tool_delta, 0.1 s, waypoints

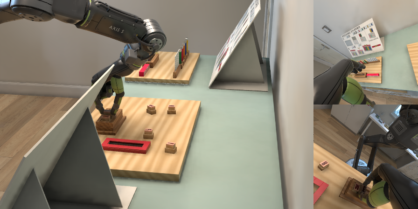R -127 459 1249, -3 100 1, -97 -3 23, 6, tips 15 31 124, 16 59 125, 7 45 63, -10 43 56, -22 42 51. L -179 218 1638, 0 100 0, -93 0 -36, 96, tips 15 12 123, 21 -106 124, 4 -106 125, -13 -107 122, -28 -104 102. Base. Camera 530, 0 34 94, 100 0 0

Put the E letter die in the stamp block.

R501500504500499498494t502511497i502489497m500500500r500500500l500500500 L499500500500500500500 B500500500
